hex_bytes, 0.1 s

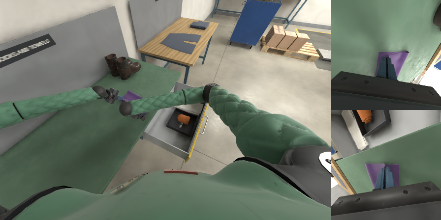R -159 693 481, 31 82 49, -44 57 -69, 2. L -369 693 615, 31 82 48, 43 -57 70, 2. Base. Head -8 54. Camera 916, 0 81 58, 100 0 0

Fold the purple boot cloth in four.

7FC8057F78017F7801BDC7FE7F67F67FE810815BE7800800800800800
